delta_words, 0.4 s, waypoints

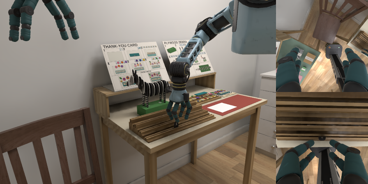R 173 352 825, 1 100 0, 84 0 55, 37, tips 19 -27 131, 19 27 131, -19 27 131, -19 -27 131. L -205 -20 457, 0 100 0, 45 0 89, 112, tips 19 66 131, 19 -66 131, -19 -66 131, -19 66 131. Base. Camera 427, -1 26 96, 100 4 0

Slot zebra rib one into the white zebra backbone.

R right 2 down 10 near 1 cw 1 open 1t500500500i500500500m500500500r500500500 L right 0 B500500500
